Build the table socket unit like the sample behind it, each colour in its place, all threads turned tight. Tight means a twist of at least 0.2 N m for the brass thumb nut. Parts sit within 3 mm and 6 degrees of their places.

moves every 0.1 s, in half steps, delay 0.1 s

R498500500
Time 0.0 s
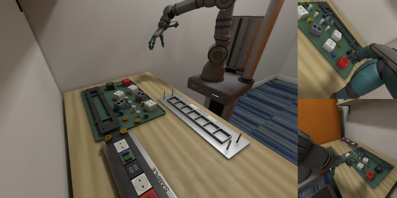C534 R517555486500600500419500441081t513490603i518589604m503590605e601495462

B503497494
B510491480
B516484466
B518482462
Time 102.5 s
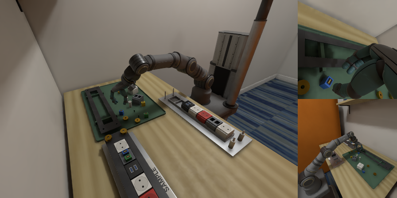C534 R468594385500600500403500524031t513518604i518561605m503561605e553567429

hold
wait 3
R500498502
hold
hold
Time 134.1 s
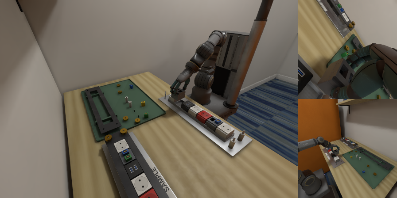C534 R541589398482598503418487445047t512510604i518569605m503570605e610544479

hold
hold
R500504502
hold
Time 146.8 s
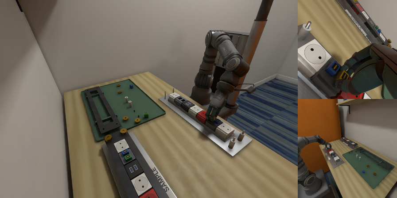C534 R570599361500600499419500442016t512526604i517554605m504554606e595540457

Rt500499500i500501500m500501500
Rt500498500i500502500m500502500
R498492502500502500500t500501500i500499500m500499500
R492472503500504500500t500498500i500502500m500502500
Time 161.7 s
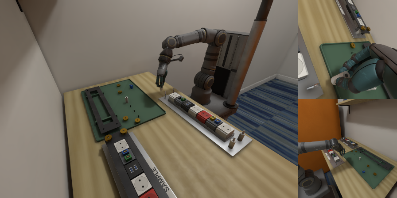C534 R523589417499600500455500411008t513529604i518549606m503550605e606542472

Rt500509498i499494498
Rt500507498i499495498m501497499
hold
Ri500495498
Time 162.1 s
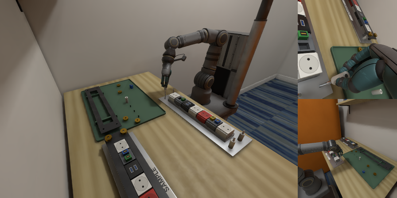C534 R526589418500600500459500409009t513529605i517549605m503550605e606542472

R498502500
R498506500
R498512500502500500500
R498514498
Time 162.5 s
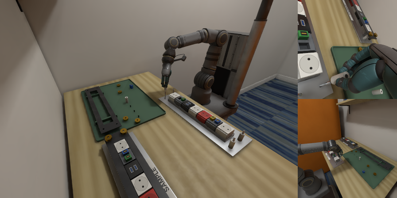C534 R526590418500600500459500409009t513528605i518549605m504550605e606542472

R498514498
R498512500
R498512500
R498512500
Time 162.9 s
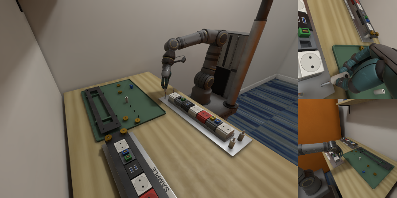C534 R526592418500600501459501409009t513528605i518549605m504550605e606542472

R498512500
hold
hold
hold
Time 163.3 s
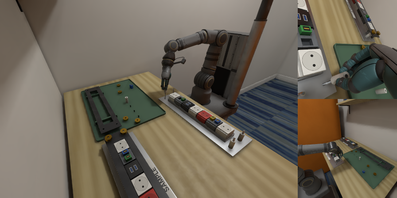C534 R526594418500600501459501409009t513528605i518549605m504550605e606542472

hold
R500510500
R500522500
R498538500
R498546500
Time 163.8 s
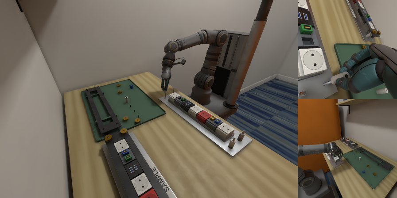C534 R526595418500600501459501409009t513528605i518549605m504550605e606542472

R498548500t501509497
R498542500t501507498i500497499m500497499
R500530500t500502500i500499500m500499500
R498520500t500499500i500501500m500501500
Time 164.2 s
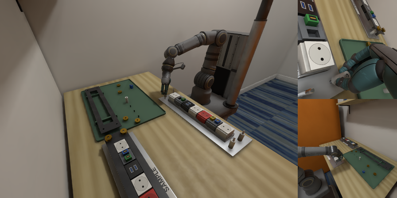C534 R526602418500600501459501409008t513529604i518549605m504550606e605541472

Rt500499500m500501500
R498504500t500498500i500502500m500502500
Rt500498500i500503500m500503500
R498492500t500495500i500506500m500506500
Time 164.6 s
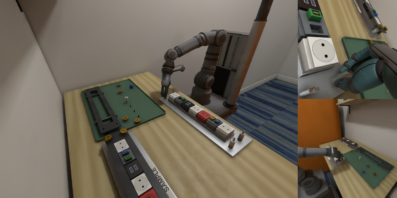C534 R526605418500600501459501409012t513526605i518550605m503552606e604541472

R498470500500502500500t500494500i500507500m500506500
R496446499500508500500t500499500i500501500m500501500
R481434497500520500500t500496499i500504500m500503499
R465436496500534500500
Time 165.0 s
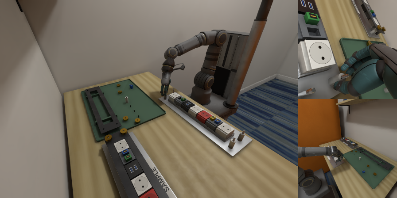C534 R526601418500600501458501409023t512522605i518556605m503557606e605542472

R444450493500544500500t500497500
R430466494500550500500
R421480491498552500500
R417490492498552502500
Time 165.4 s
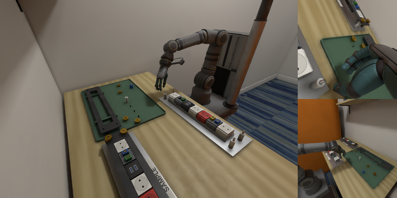C534 R519592417500600501440501420028t512519604i518559605m503559605e604541469

R417496492498552502500
R417498492500552502500
R417500490500552500500
R417500490500552500500
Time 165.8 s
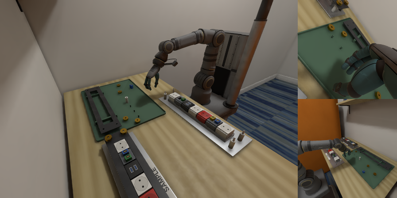C534 R506591416500600501420501440028t512519605i518559605m503560605e597540464

R417500490498552502500
R415500492498552502500
R417500492500552502500
R415500492500552502500
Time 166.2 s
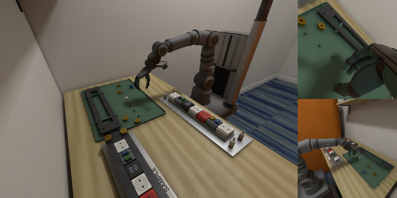C534 R493591415501600501406501465028t512519605i518559605m503560605e587540459

R417500490500552502500
R417502490498552502500
R421506491498552502500
R428512492500550502500
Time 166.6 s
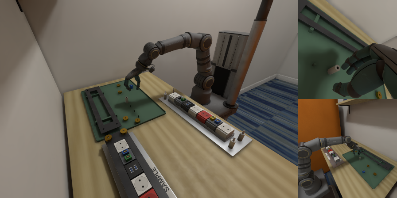C534 R478591413501600500400501496028t512519605i518559605m503560605e572545451

R448510495500536502500
hold
hold
hold
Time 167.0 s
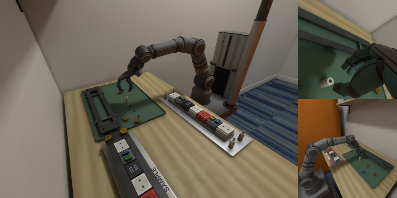C534 R471593412500600500401500514028t512519605i518559605m503560605e566548447

hold
hold
R500520502
R500538502
R500552502500500498500
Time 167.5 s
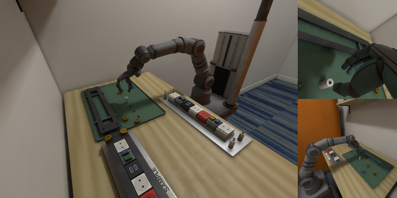C534 R470594412500600500401500515028t512519605i518559605m503560605e566548447

R500556502
R500550502
R500542502t500504500i500497500m500498500
R498530502t500506500i500495500m500496500
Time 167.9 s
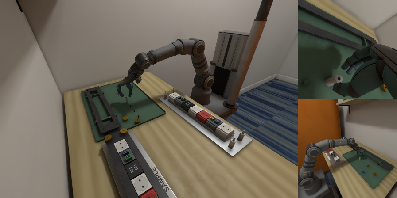C534 R470602412501600500401501515028t512519605i518559605m503560605e566548447

R498520500t500506500m500496500
Rt500505500i500495500m500496500
Rt500505500i500495500m500496500
Rt500505500i500495500m500496500
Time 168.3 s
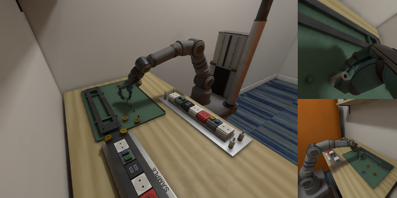C534 R470605412501600500401501515017t512525605i518554605m503555605e566549447

Rt500505500i500495500m500496500
Rt500500499i500499500m500496500
Rm500495500
Rt501504499i499497499m500501500
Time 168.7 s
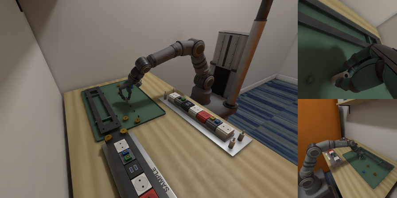C534 R470606412501600500401501515011t512527605i518551606m503551605e566549446

Rt501509498i499495498m500500499
R500496500t501510498i499494498
R500472502498502500500t501510497m500498499
R504444501t500509498i500494499m500497499
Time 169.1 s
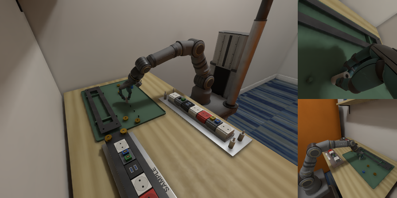C534 R470606412501600500401501515009t513529604i518550605m503551605e566549447

R525420506500510500500t500508498
R553410511500518500500i500494498
R585424520500524500500
R610444526500528500500m501496498
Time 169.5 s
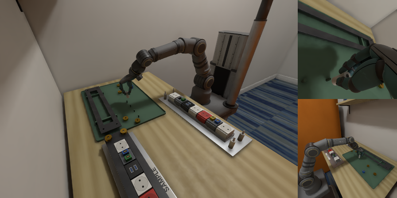C534 R473596413500600500402500519008t512530604i518548605m503551605e569547448

R626468527500528500500t501509497m501495498
R635482530502528498500t501510497i499495499
R637494529502528498500t501511496i499495498
R637498531502530498500
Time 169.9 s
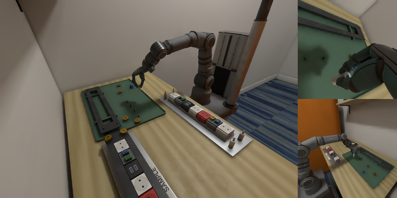C534 R492588417500600499406500534007t512530604i518548605m504551605e583541454

R637500531502530498500
R637500531502530498500
R637500531502528498500
R633502528502528498500
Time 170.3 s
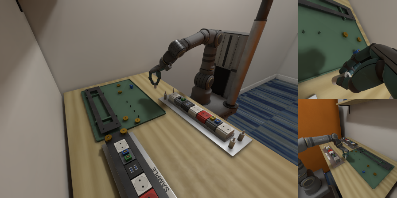C534 R514588421500600500412501548007t512530604i518548605m504551605e596540464

R618508526502526498500
R597512522502522498500
R564510515
R534508508500508498500
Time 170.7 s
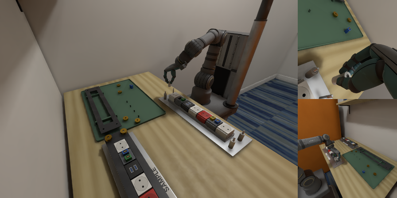C534 R533589425500600500420501560007t512530604i518548605m504551605e606542472

Rt500508498i500496499
Rt500506498i500497499m500495498
R500500500
Rt500507498
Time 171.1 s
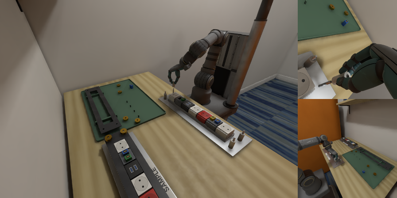C534 R538590426501600500422501563007t512530604i518548605m503551605e608542473

R498500498502500500500
R497506494506500501500
R498514490510500500500
R499516492
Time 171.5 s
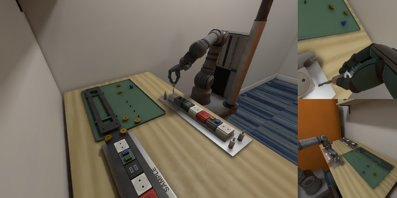C534 R538590426501600501422500563007t512530604i518548605m503551605e608542473

R497516494
R498512498
R498512500
R498512500
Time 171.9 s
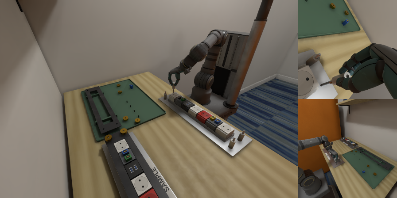C534 R538593425501600504422498563007t512530604i518548605m503551605e606542471

R498512500
hold
hold
hold
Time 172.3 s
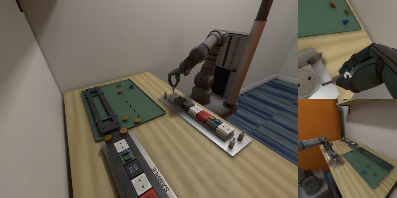C534 R538594425501600504422498563007t512530604i518548605m503551605e606542471

hold
R498510500
R498522500
R498536500
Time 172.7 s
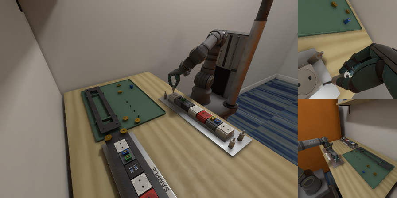C534 R538595425501600504422498563007t512530604i518548605m503551605e606542471

R498544500
R500546500i500498500
R500540500t500506499i500499500m500496499
R500532500t500502500i500499500m500499500
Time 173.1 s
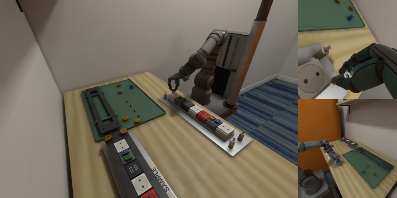C534 R538602425501600504422498563008t512530605i518548605m503551605e606541470

R498522500t500499500i500500499m500501500
Rt500499500i500501500
R498504500t500498500i500502500m500502500
R498498500t500497500i500503500m500502500
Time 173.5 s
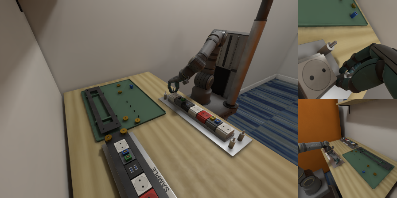C534 R538605425501600504422498563010t512528605i518549605m503553605e605541470

R498492500t500494500i500506500m500506500
R498468500t500493500i500508500m500506500
R492444503t501499500i499502500m500499500
R466428516t501496500i499505500m500503500
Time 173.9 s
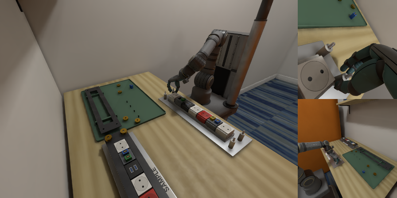C534 R538603425501600504422498563022t512522605i518556605m503558605e606541470

R434428530498502500500t501495499i500505500
R402446543498504500500i500505500
R383466552t500497500m500502500
R372484558498504500500
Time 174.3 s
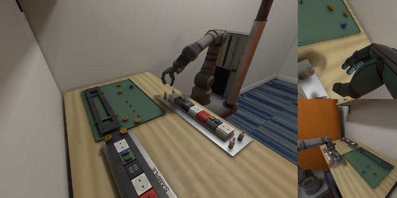C534 R525592431501600503423499564030t513518604i518560605m503560605e603541468

R368494561498504502500
R366498561498506502500
R366500561
R366502561498504502500
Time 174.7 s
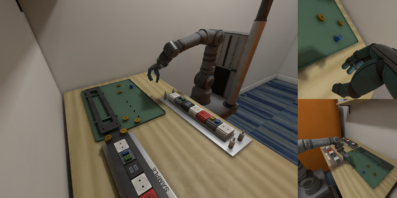C534 R507591439501600502425500566031t513517605i518561605m503561606e596540464

R366502561498504502500
R366502559498504502500
R370504559498504502500
R387512552498504502500
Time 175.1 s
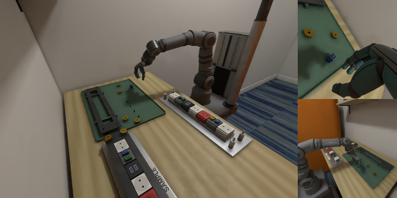C534 R486591448501600501426500568031t513517605i518561605m503561606e583541458

R410522542
R442520526498502502500
R468514514
hold
